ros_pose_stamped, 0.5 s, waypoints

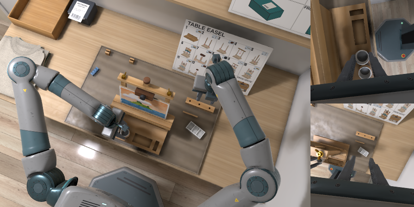R 623 -168 366, 0 0 -100, 21 -98 0, 44. L 404 111 78, 2 -25 -97, -100 -7 0, 42. Camera 235 -135 1455, 25 12 -96, 43 -90 0
right_pose: {position: {x: 0.6232, y: -0.1678, z: 0.3664}, orientation: {x: -0.995, y: -0.103, z: 0.000, w: 0.001}}
right_gripper: {position: 0.0441}
left_pose: {position: {x: 0.4039, y: 0.1106, z: 0.0783}, orientation: {x: 0.726, y: -0.675, z: 0.094, w: 0.087}}
left_gripper: {position: 0.0421}

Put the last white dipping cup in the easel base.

right_pose: {position: {x: 0.6229, y: -0.1673, z: 0.3665}, orientation: {x: -0.995, y: -0.104, z: 0.000, w: 0.000}}
left_pose: {position: {x: 0.4043, y: 0.1109, z: 0.0699}, orientation: {x: 0.650, y: -0.749, z: 0.085, w: 0.098}}
left_gripper: {position: 0.0321}
